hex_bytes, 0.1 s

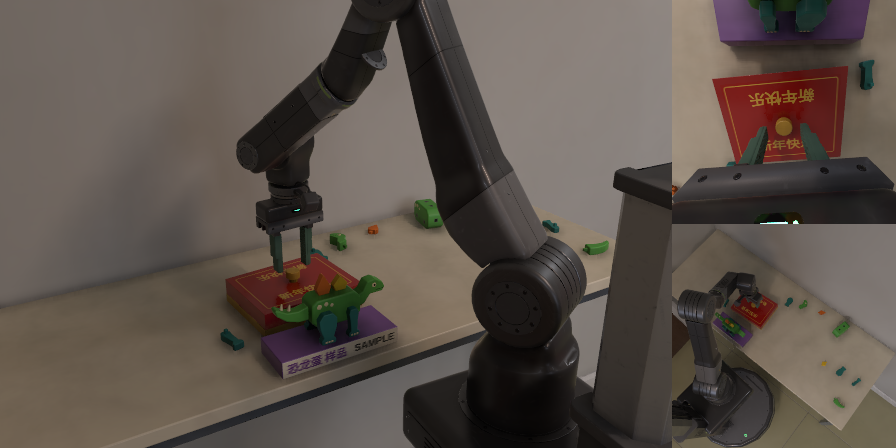R -91 520 1090, 0 100 0, -84 0 -54, 46. Base. Camera 1457, -1 38 92, 100 2 0

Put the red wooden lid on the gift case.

8317EC732800800800386800800800
